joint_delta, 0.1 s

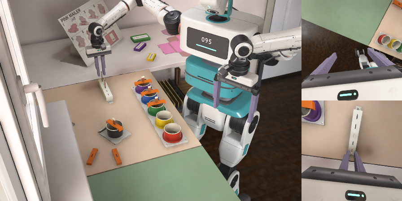R joints 67 113 -89 102 -85 68 -71, 225 -609 79, 0 0 -100, 86 -50 0, 18. L joints -25 130 42 119 -54 81 -131, 358 257 298, 0 0 -100, 0 -100 0, 128. Torso joints 382. Base. Camera 1322 710 1079, -61 -54 -58, -65 76 -3

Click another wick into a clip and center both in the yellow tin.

R499498497499499495501500 B500500500
